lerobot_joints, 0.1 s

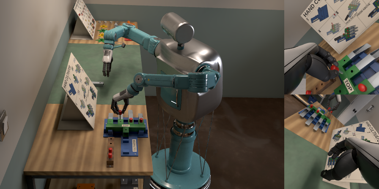R joints 110 91 -84 131 102 -64 -4, 406 -301 145, 0 0 -100, 71 70 0, 47, tips 15 15 125, 24 78 126, 6 78 126. L joints 129 36 -116 108 81 -47 47, 554 93 131, 0 0 -100, -85 52 0, 8, tips 14 -33 124, 25 -55 126, 6 -58 125. Torso joints 220. Base. Camera 1357 1408 1137, -50 -70 -50, -83 56 5
{"right_j1.pos": 110.1, "right_j2.pos": 90.8, "right_j3.pos": -84.1, "right_j4.pos": 131.0, "right_j5.pos": 101.8, "right_j6.pos": -63.7, "right_j7.pos": -4.1, "right_grip.pos": 49, "right_thumb_x.pos": 15.0, "right_thumb_y.pos": 15.5, "right_thumb_z.pos": 124.7, "right_index_x.pos": 24.3, "right_index_y.pos": 77.5, "right_index_z.pos": 126.1, "right_middle_x.pos": 6.0, "right_middle_y.pos": 77.8, "right_middle_z.pos": 125.6, "left_j1.pos": 129.3, "left_j2.pos": 35.5, "left_j3.pos": -115.6, "left_j4.pos": 107.6, "left_j5.pos": 81.5, "left_j6.pos": -46.5, "left_j7.pos": 47.3, "left_grip.pos": 8, "left_thumb_x.pos": 14.2, "left_thumb_y.pos": -33.2, "left_thumb_z.pos": 124.0, "left_index_x.pos": 25.4, "left_index_y.pos": -54.5, "left_index_z.pos": 125.6, "left_middle_x.pos": 6.1, "left_middle_y.pos": -57.9, "left_middle_z.pos": 125.1, "t1.pos": 219.6, "forward.pos": 0.0, "left.pos": 0.0, "turn_left.pos": 0.0}

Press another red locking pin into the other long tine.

{"right_j1.pos": 110.0, "right_j2.pos": 90.7, "right_j3.pos": -84.2, "right_j4.pos": 130.9, "right_j5.pos": 101.6, "right_j6.pos": -63.6, "right_j7.pos": -4.1, "right_grip.pos": 49, "right_thumb_x.pos": 15.1, "right_thumb_y.pos": 15.6, "right_thumb_z.pos": 124.7, "right_index_x.pos": 24.2, "right_index_y.pos": 77.8, "right_index_z.pos": 126.0, "right_middle_x.pos": 6.0, "right_middle_y.pos": 78.4, "right_middle_z.pos": 125.6, "left_j1.pos": 128.1, "left_j2.pos": 33.7, "left_j3.pos": -116.3, "left_j4.pos": 110.8, "left_j5.pos": 76.3, "left_j6.pos": -46.2, "left_j7.pos": 54.7, "left_grip.pos": 0, "left_thumb_x.pos": 16.9, "left_thumb_y.pos": -52.0, "left_thumb_z.pos": 117.8, "left_index_x.pos": 22.1, "left_index_y.pos": -44.7, "left_index_z.pos": 121.6, "left_middle_x.pos": 5.6, "left_middle_y.pos": -49.5, "left_middle_z.pos": 121.2, "t1.pos": 220.2, "forward.pos": -0.1, "left.pos": -0.1, "turn_left.pos": 0.0}
